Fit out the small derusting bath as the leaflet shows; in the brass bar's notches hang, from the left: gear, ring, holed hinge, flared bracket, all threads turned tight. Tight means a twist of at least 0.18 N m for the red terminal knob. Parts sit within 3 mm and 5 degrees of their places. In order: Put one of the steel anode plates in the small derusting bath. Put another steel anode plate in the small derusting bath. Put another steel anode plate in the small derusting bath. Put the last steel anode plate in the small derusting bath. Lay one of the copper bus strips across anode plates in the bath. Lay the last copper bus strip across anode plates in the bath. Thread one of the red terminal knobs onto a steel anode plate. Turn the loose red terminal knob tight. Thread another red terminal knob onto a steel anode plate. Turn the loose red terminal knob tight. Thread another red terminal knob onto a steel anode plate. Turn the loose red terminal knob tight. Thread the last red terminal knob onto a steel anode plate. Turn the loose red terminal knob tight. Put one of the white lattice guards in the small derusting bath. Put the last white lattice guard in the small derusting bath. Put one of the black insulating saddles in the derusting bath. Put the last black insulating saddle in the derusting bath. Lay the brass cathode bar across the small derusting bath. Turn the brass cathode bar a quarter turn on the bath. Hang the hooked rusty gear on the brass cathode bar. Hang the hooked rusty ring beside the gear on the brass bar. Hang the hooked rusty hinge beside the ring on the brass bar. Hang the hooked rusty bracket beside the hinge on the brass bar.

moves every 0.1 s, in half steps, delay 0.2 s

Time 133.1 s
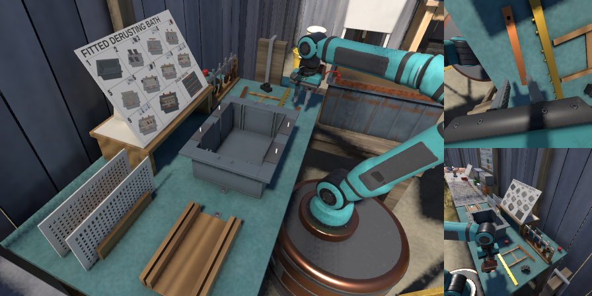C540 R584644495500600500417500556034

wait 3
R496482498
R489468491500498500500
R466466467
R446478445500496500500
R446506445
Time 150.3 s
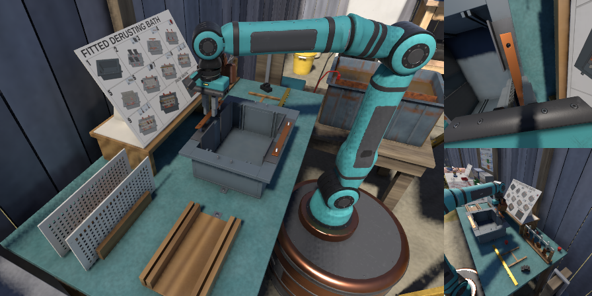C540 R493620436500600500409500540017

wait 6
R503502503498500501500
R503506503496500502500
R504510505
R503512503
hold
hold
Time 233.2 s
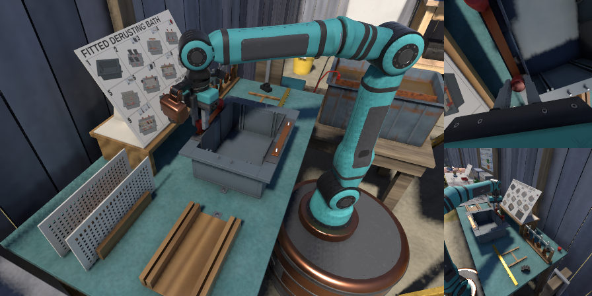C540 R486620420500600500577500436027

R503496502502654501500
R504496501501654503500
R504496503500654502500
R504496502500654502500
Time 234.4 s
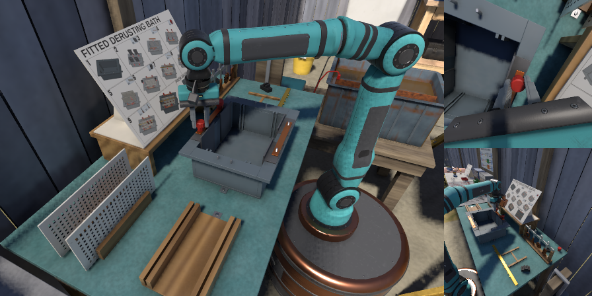C540 R486620420500600500400500494027

R503496503500654500500
R503496503500654500500
R504496502500630500500
R503496503500588500500
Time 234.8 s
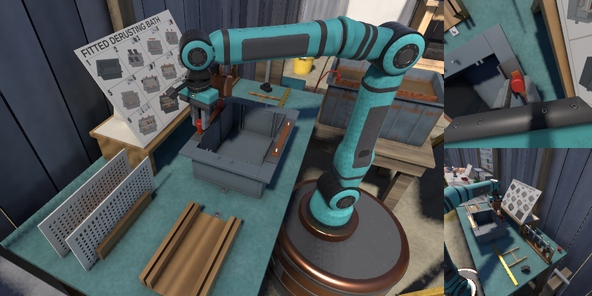C540 R486620420500600500426500567027

hold
hold
hold
hold
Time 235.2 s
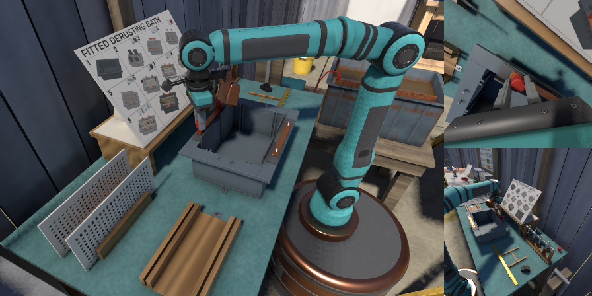C540 R486620420500600500464500593027

hold
R504496501500500500510
hold
R504496501
hold
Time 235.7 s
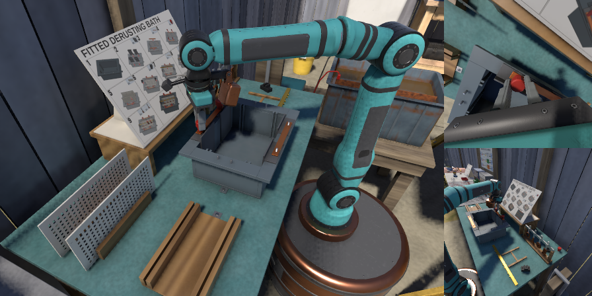C540 R486620421500600500465500594032

R502498501500476500500
R502498501500432500500
R504496501500388500500
R504496502500360500500
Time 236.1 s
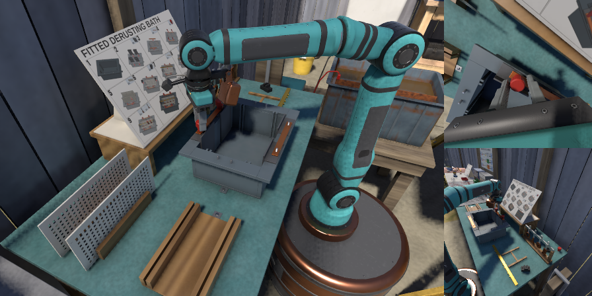C540 R486620421500600500461500592037

R504496501500346500500
R503498500500342500500
R503498501500340500500
R503498501500340500500
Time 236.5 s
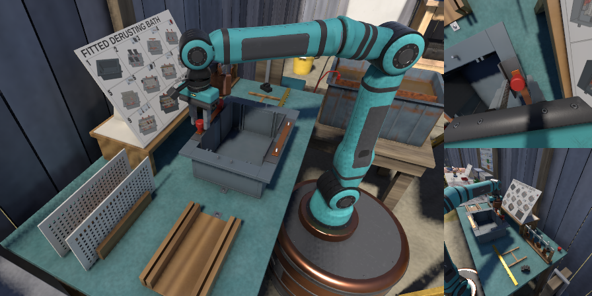C540 R486620421500600500411500545037

R502498500500340502500
R502498500500342502500
R502498501499342502500
R504496502500342500500
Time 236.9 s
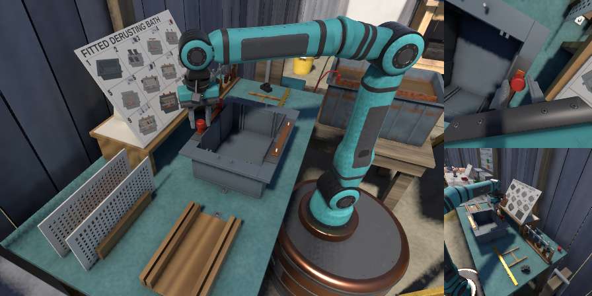C540 R486620421500600500407500464037

R504496501500340500500
R503496500500340500500
R503498501500340500500
R502498501500340500500
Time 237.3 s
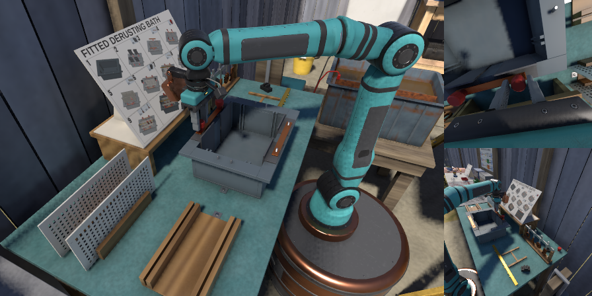C540 R486620421500600500463500407037

R504498502500340500500
R504496501500340500500
R504496501498342499500
R502496501498342499500
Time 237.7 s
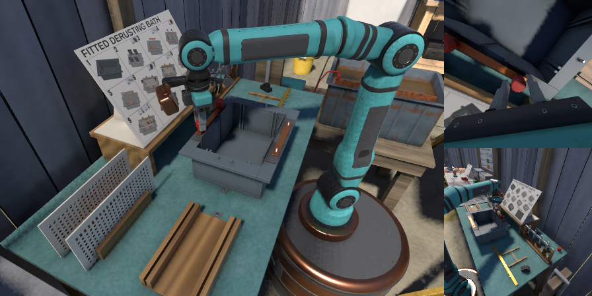C540 R486620421500600501545500411037

R501498501499342499500
R503498501500340500500
R503498501500340500500
R504498499500340500500
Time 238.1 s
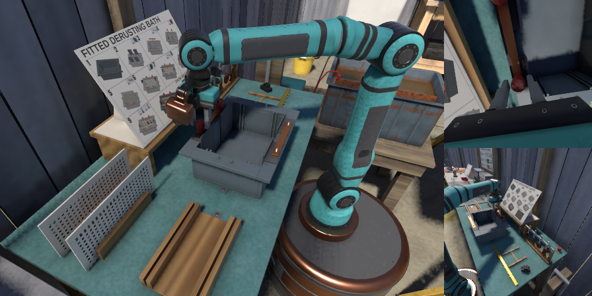C540 R486620421500600500596500472037

R502498500500356500500
R502498500500382500500
R502496501500418500500
hold
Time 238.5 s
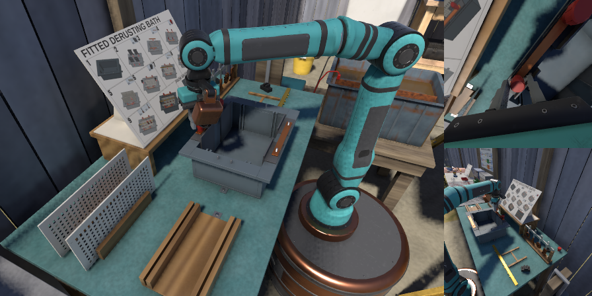C540 R486620421500600500586500550037

hold
hold
R503498500500498500500
hold
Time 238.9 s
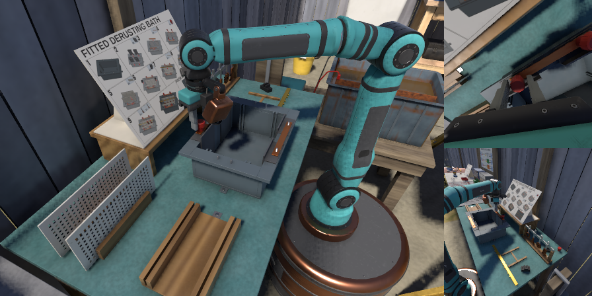C540 R486620421500600500570500572037

R503498500500500500463
hold
hold
hold
R504498501500524500500
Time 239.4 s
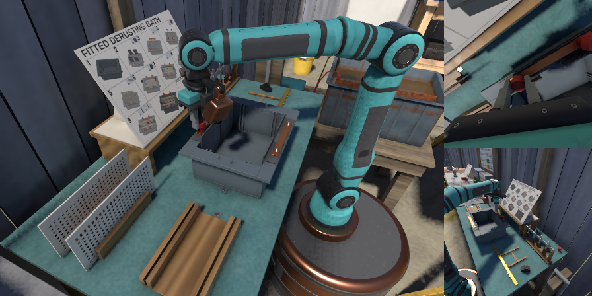C540 R486620421500600500569500572027

R504498501500566500500
R504498501500608500500
R504498501500634500500
R504498500500646500500
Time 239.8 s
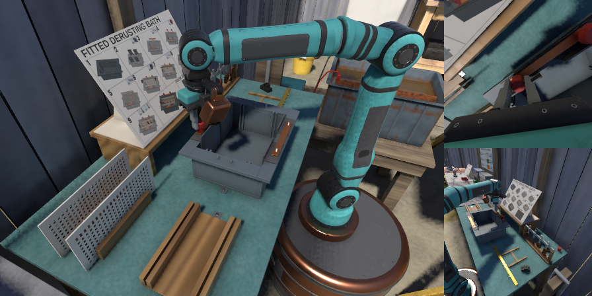C540 R486620421500600500580500560027

R504498502500650500500
R504498501500652500500
R504498502500654500500
R504498501500652500500
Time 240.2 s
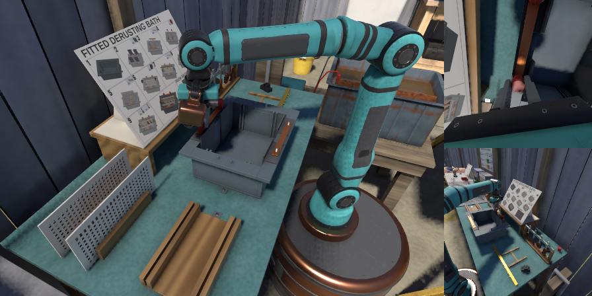C540 R486620421500600500599500490027

R503496501500652500500
R503496501500652500500
R503496503500652500500
R503496502502652501500
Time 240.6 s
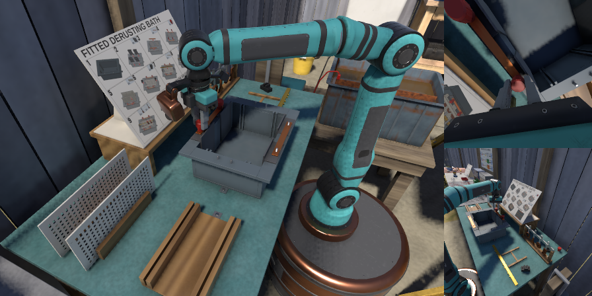C540 R486620421500600500562500422027

R504496501502652501500
R502496502500652502500
R502496502500652502500
R502496502500652502500
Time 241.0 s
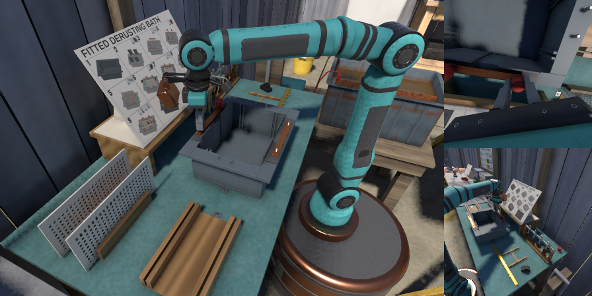C540 R486620420500600500488500401027

R503496503501652502500
R502496503501652502500
R503496503501652501500
R502496504502652501500
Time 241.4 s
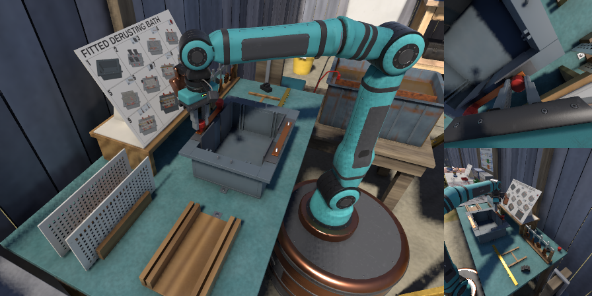C540 R486620420500600500421500439027

R503496503502652501500
R504496503502652500500
R504496504500652500500
R503496503500652500500
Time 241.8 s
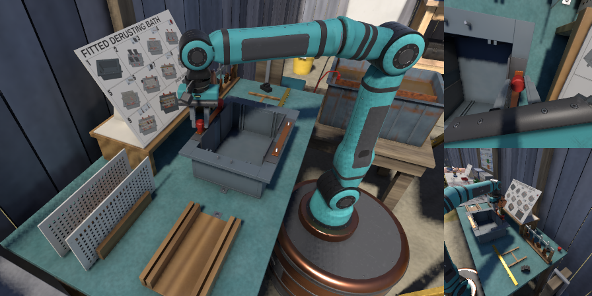C540 R486620420500600500401500514027

R504496503500654500500
R505496504500630500500
R504496504500586500500
R505496503500544500500
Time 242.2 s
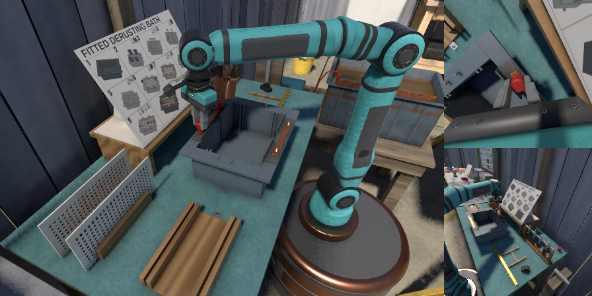C540 R486620420500600500441500581027

hold
hold
hold
hold
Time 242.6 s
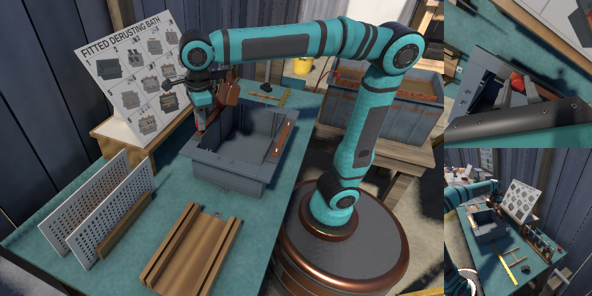C540 R486620420500600500465500594027

R505496504500500500510
hold
R504496501
hold
R501498498500474500500
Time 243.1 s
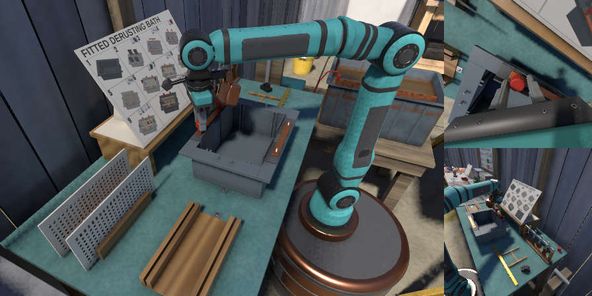C540 R486620421500600500466500594037

R502498501500430500500
R504496501500386500500
R504498502500358500500
R503496499500348500500
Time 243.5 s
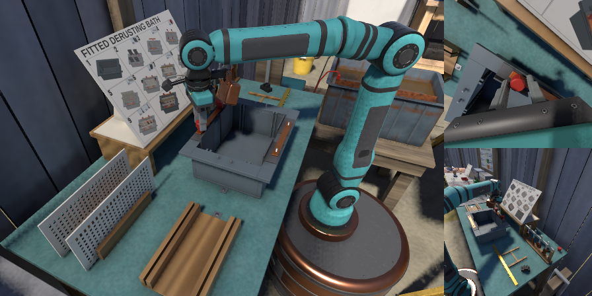C540 R486620421500600500457500590037

R503498500501344501500
R503498501501342502500
R503498501501342502500
R504496501500342500500
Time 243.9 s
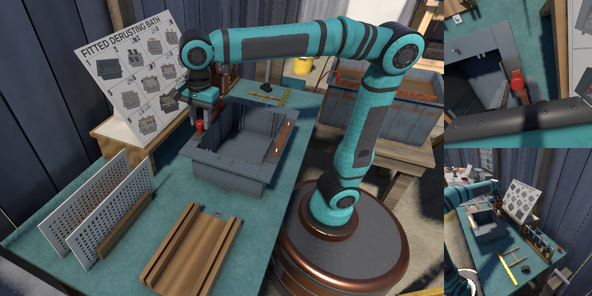C540 R486620421500600500407500536037

R504496500500342500500
R504496501500342500500
R502498501500340500500
R502498501500340500500
